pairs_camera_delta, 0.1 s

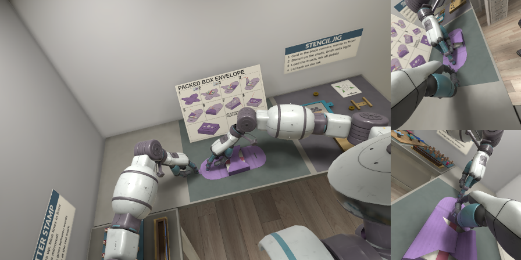R 131 149 1208, 12 70 71, -98 21 -3, 0, tips 45 96 117, 40 137 149, 7 50 80. L -72 210 1174, 0 72 69, -85 36 -38, 0, tips 44 -96 117, 40 -137 149, 8 -50 81. Base. Camera 991, -20 -68 -71

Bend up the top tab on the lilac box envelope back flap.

R: position x=+0 y=+2 z=+3 rotation rx=+0.1 ry=+0.5 rz=-0.6 thumb thumb_x=+0 thumb_y=+0 thumb_z=+0 index index_x=+1 index_y=-1 index_z=+0 middle middle_x=+0 middle_y=-1 middle_z=+0 | L: position x=+3 y=+0 z=+1 rotation rx=-0.1 ry=-0.2 rz=+0.2 thumb thumb_x=+0 thumb_y=+0 thumb_z=+0 index index_x=+1 index_y=+0 index_z=+0 middle middle_x=+0 middle_y=+0 middle_z=+0 | base forward=+0 left=+0 turn_left=+0.0
